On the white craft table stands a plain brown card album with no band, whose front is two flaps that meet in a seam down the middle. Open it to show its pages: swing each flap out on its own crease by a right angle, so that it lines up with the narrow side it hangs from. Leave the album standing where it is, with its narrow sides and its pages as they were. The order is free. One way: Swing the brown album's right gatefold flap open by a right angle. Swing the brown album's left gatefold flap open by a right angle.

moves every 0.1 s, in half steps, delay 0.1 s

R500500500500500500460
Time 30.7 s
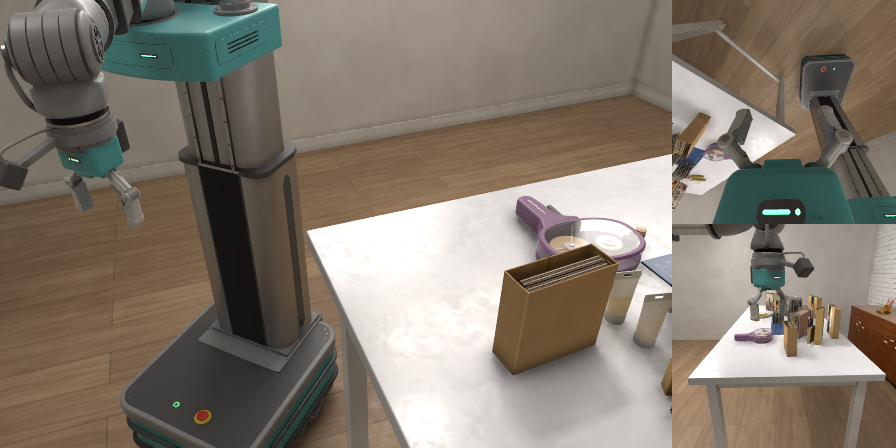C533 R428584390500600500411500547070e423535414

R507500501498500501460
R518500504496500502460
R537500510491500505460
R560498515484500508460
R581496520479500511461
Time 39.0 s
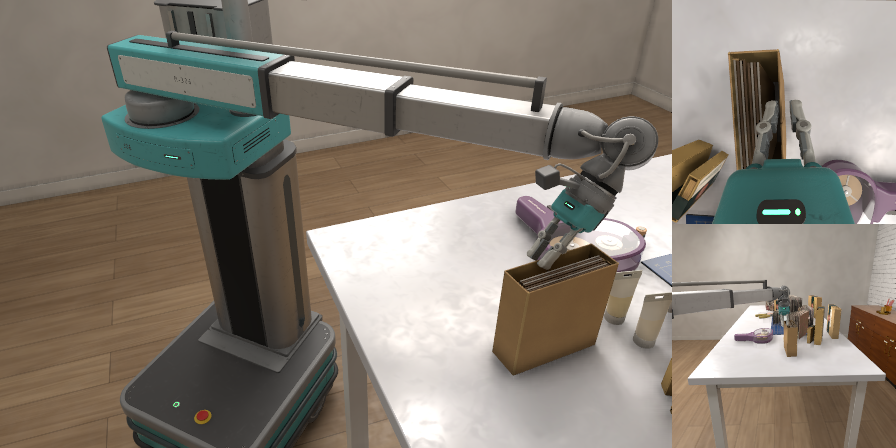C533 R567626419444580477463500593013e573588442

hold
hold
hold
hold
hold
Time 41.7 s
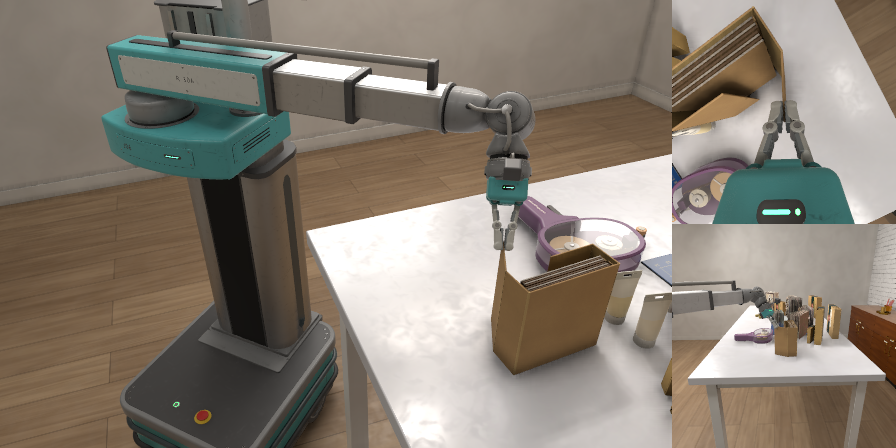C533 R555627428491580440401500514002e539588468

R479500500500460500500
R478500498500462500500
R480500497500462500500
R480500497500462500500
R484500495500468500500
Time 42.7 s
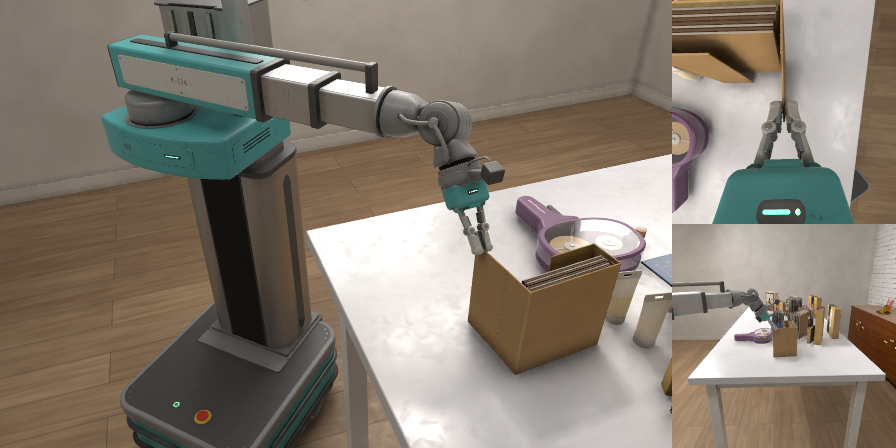C533 R547627427525580445409500459007e514588467

hold
hold
hold
R500494500495500498500
R500486500488500495500
R501478502482498492500
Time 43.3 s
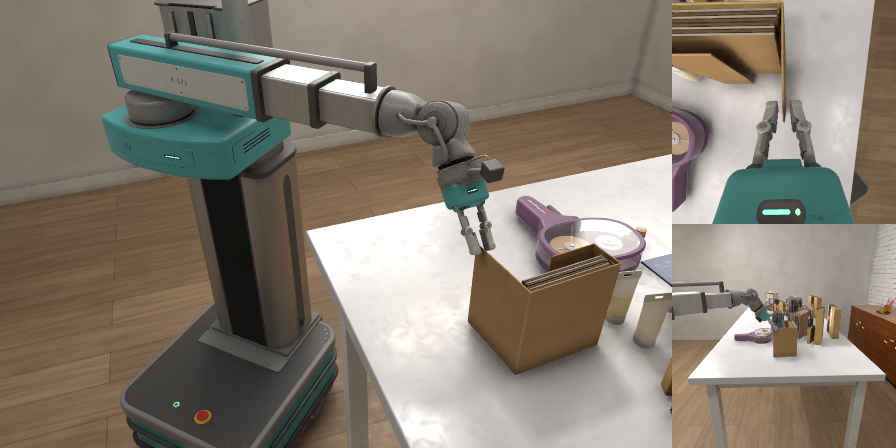C533 R547626427525579444409500459013e514588467

R504472503476492490500
R510474502479482491500
R518482500487472493500
R522490495494466497500
R522496495499464498500
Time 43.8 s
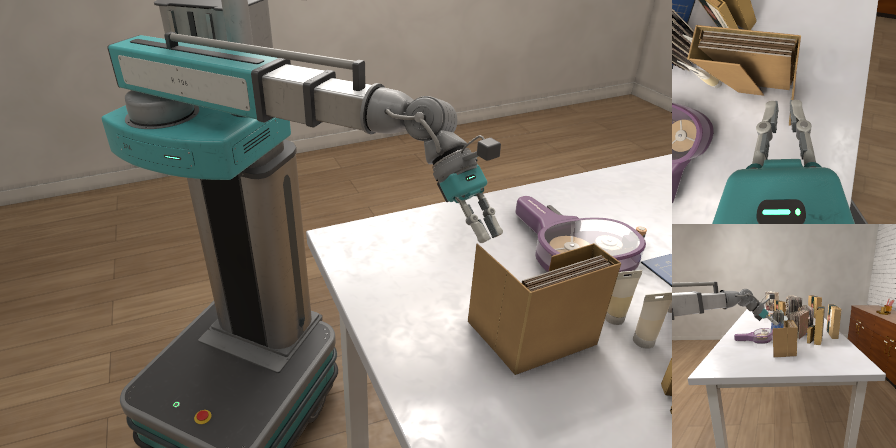C533 R549620427539567436415500448013e509588471

R523500497500464500500
R523500497500464500500
R523498497500464500500
R523498497500462500500
R523500497500464500500
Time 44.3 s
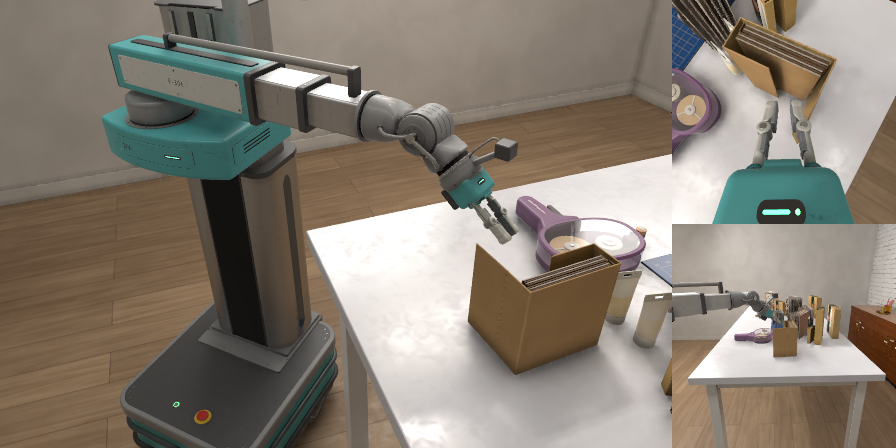C533 R556620426560566454439500421013e507588464

R523500497500464500500
R523500497500464500500
R524498494500462500500
R525498496500462500500
R523498497500464500500
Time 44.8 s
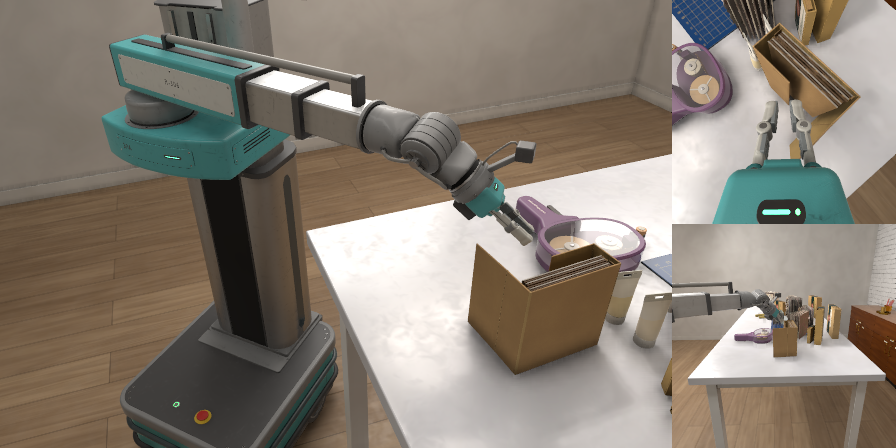C533 R562620426571566474466500406013e508588453

R520498496500468500500
R519500497500472500500
R513500500500480500500
R506500499500488500500
R502498499
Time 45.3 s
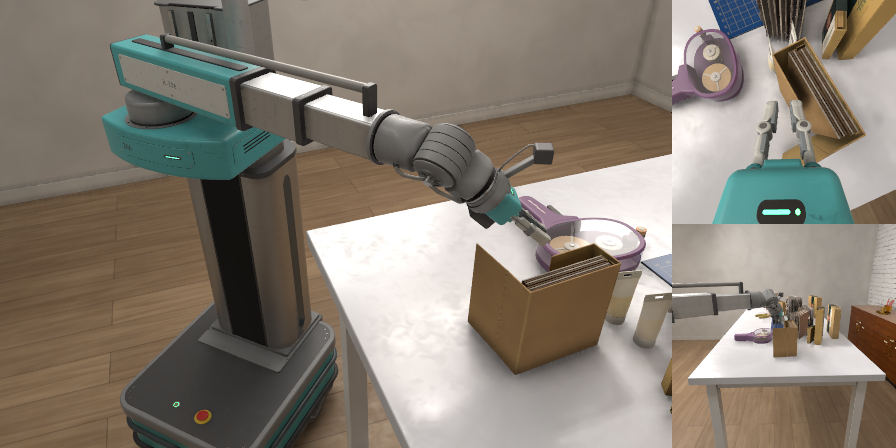C533 R567620425575566494493500400013e512588443

hold
R500500500
hold
R502500499500498500500
R504500498500492500500
R506500494501486502500
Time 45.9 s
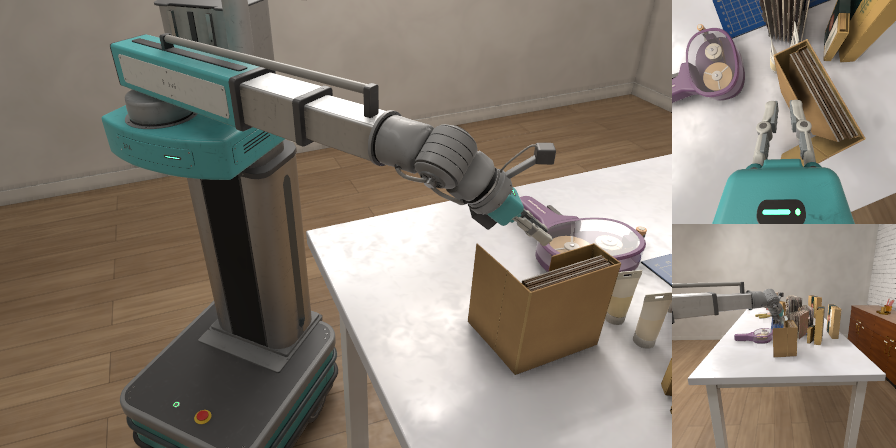C533 R568620425575566497496500400013e512588442

R511502492501476502500
R515502490499468503500
R517504489499464503500
R517506489500462504500
R516512492498468510500
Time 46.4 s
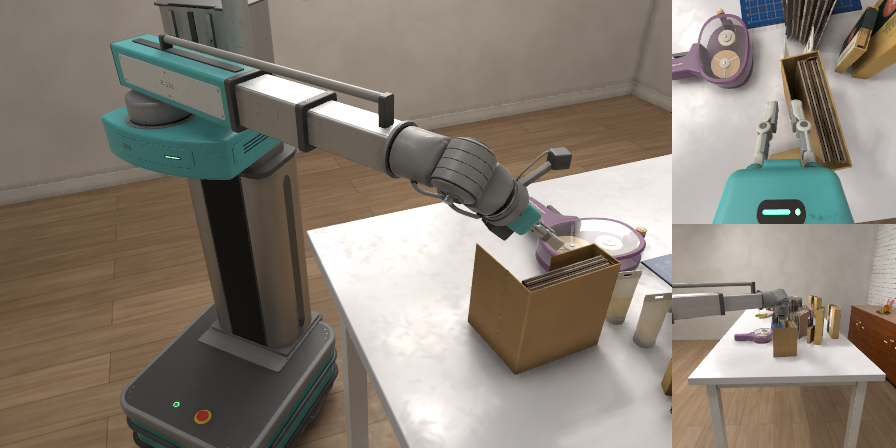C533 R571621423572568516522500403013e517588432

R512518493495476516500
R508522498494486519500
R504522500494494519500
R503518501494500514500
R501510502496500509500
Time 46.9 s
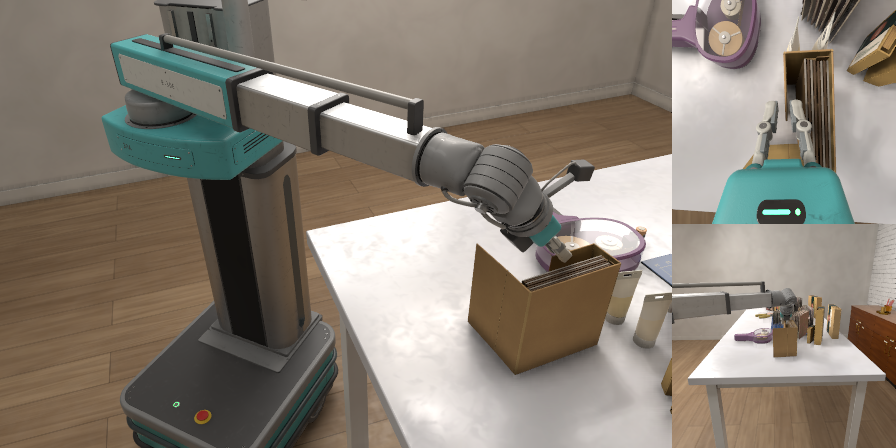C533 R574626421558578524537500407013e526588425

R500504500498500505500
hold
hold
R500500500500500500487
hold
hold
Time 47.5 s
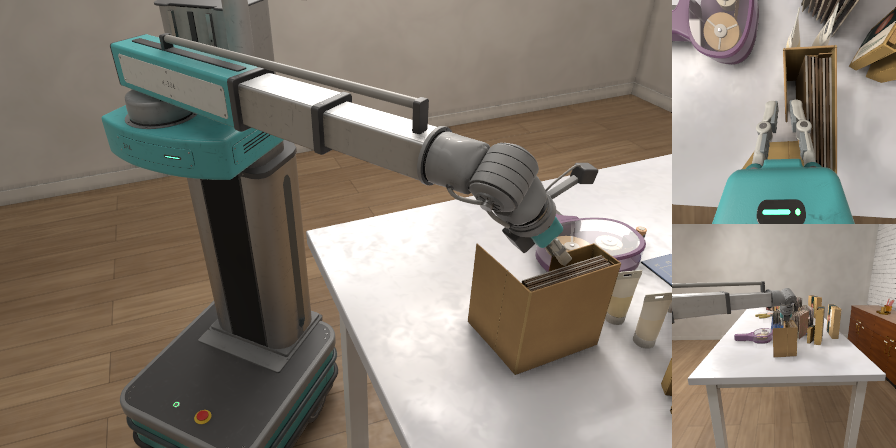C533 R574627421555580523537500407013e528588426

hold
hold
hold
hold
hold
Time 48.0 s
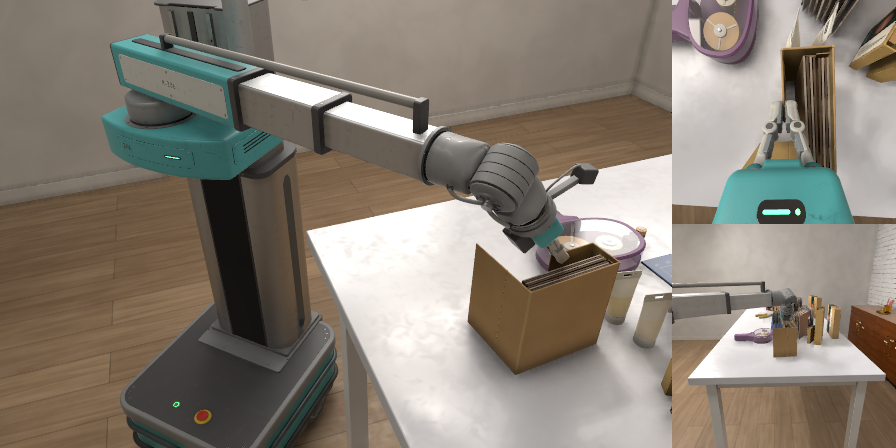C533 R574627421555580523537501407002e528588426

R499498503500504500500
R497498506500510500500
R497498511500520500500
R496498514500528500500
R496500518500534500500
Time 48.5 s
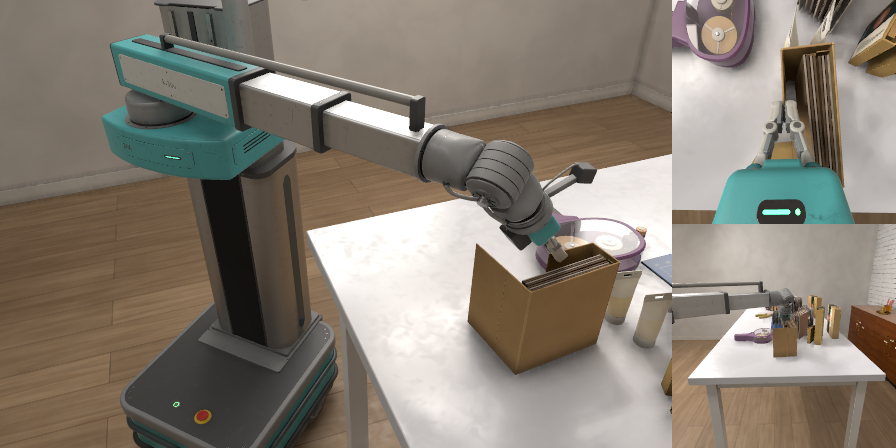C533 R574627422557580520532501405002e527588429

R497500520498536501500
R498500522500538500500
R500500521500538500500
R501500520500538500500
R504500520500538500500
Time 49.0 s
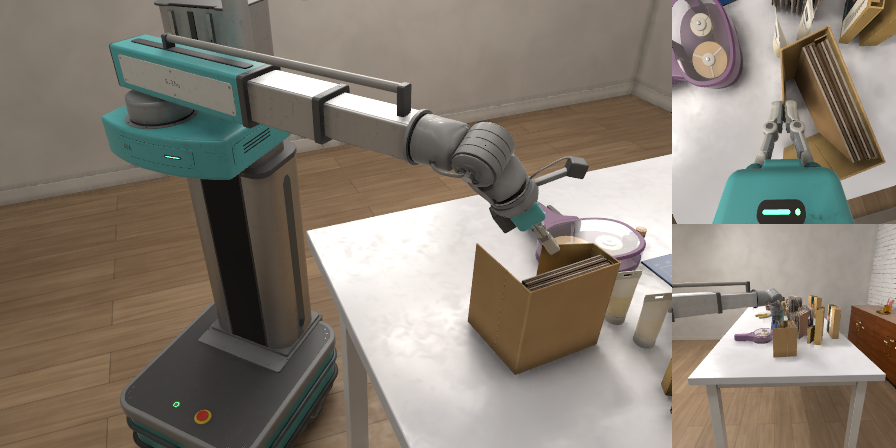C533 R573627427560580500500500400002e524588443

R504500520500538500500
R506500520500538500500
R508500519500538500500
R509500518500536500500
R509500518500536500500
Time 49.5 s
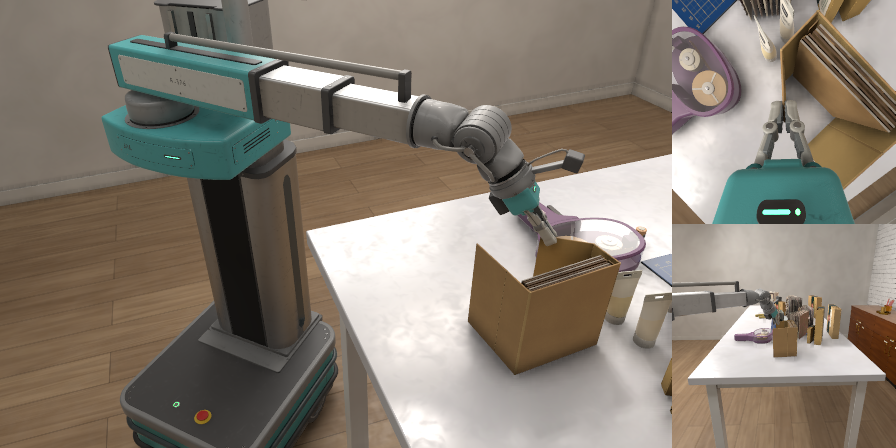C533 R574627433555580477461500408002e527588457

R511500517500538500500
R513500516500538500500
R513500516500538500500
R515500515500538500500
R516500514500538500500
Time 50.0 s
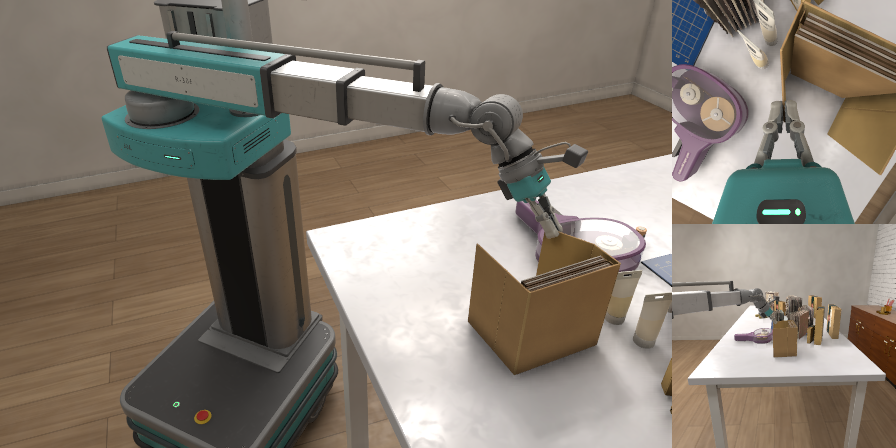C533 R577627438544580459432500427002e534588469

R517500511500538500500
R516500509500536500500
R515500508500534500500
R513500507500528500500
R509500504500518500500
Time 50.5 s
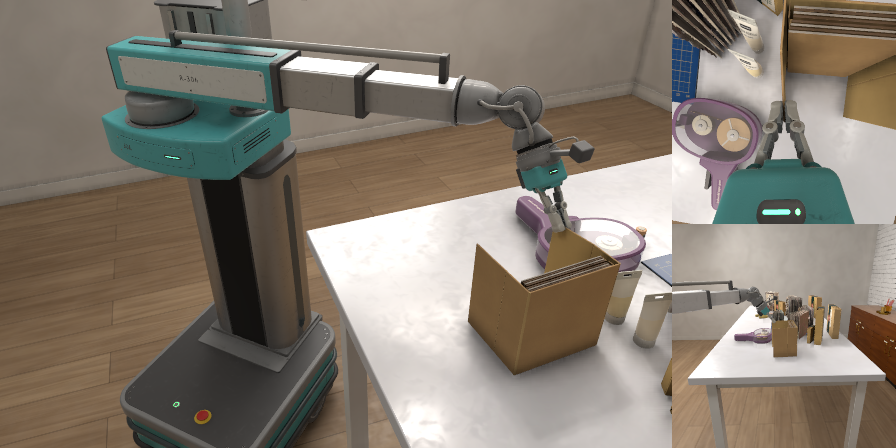C533 R582627441527580446411499454002e546588476

R505500502500510500510
R503500501500506500507
hold
hold
hold
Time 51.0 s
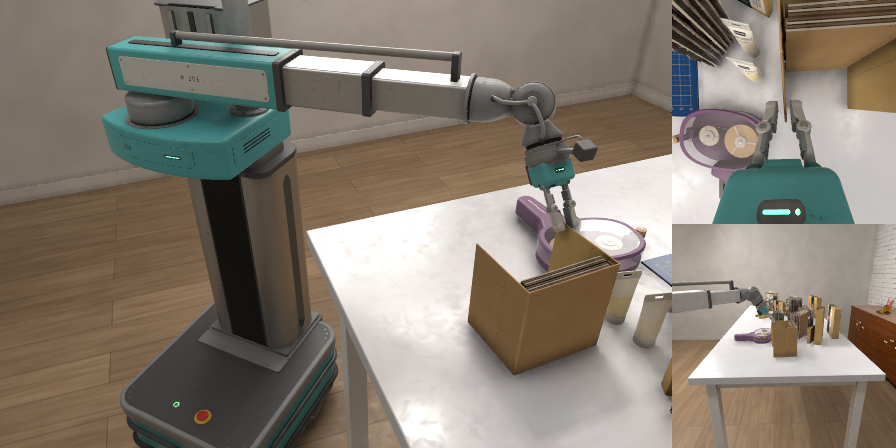C533 R583627441521580444407499464013e550588478

hold
R500494500496498497540
R499486503488498495540
R498476508480500492540
R493468517475500491540
R483472545477500492540
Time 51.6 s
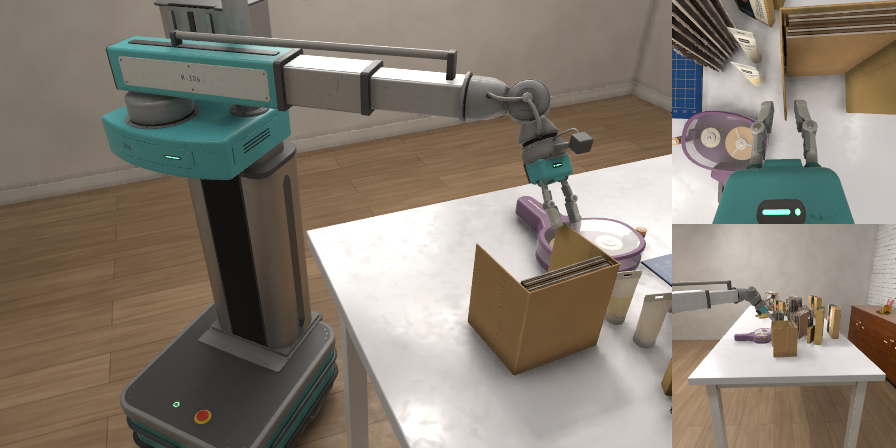C533 R583625442524576440407500463023e548588481

R471478574486500494535
R467488583492500498500
R479494554
R492500520
hold
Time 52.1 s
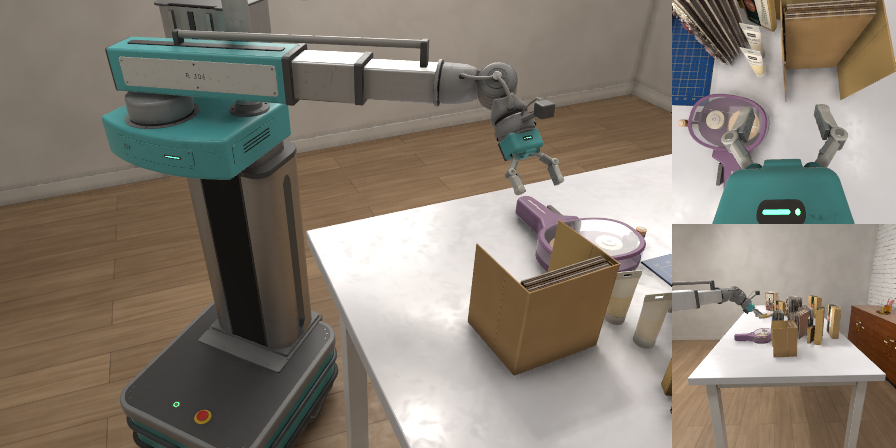C533 R576619458528565429407500463069e540588499

hold
hold
hold
hold
hold
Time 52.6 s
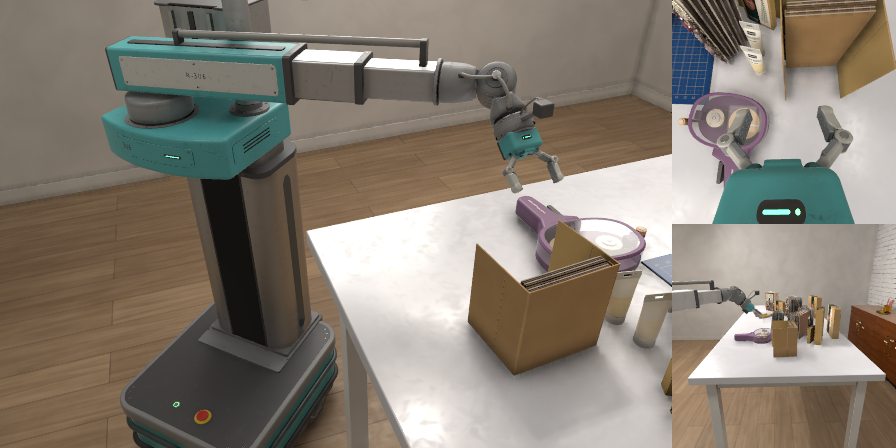C533 R576619458527565430407499463070e540587499

R500500500
hold
hold
hold
hold
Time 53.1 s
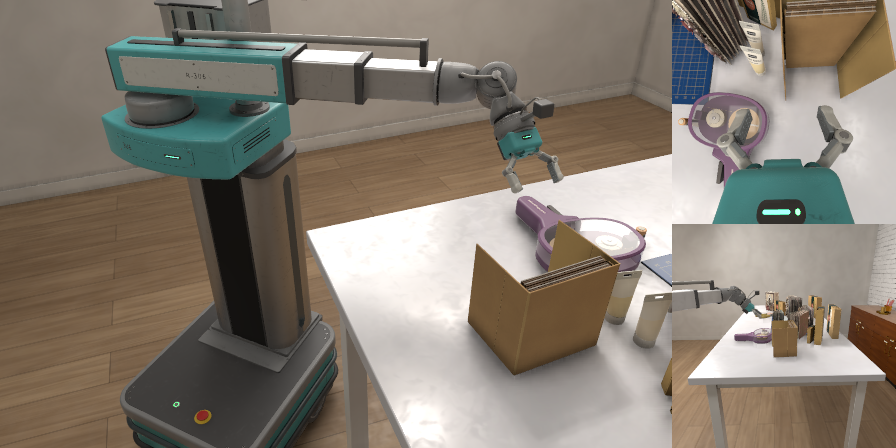C533 R576619458527565430407499463070e540587499

done
